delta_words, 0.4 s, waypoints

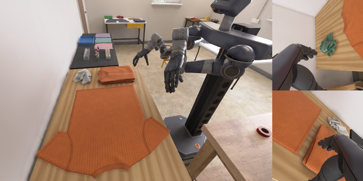R 64 512 1004, 0 100 0, -98 0 -22, 96, tips 15 -12 123, 21 106 124, 4 106 125, -13 107 122, -28 104 102. L 200 355 498, 35 87 -35, 70 0 71, 96, tips 15 12 123, 21 -106 124, 4 -106 125, -13 -107 122, -28 -104 102. Base. Camera 1507, 2 62 78, 100 -4 0

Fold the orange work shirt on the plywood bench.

R right 1 tipaway 0 L right 1 tipaway 0 B548500501
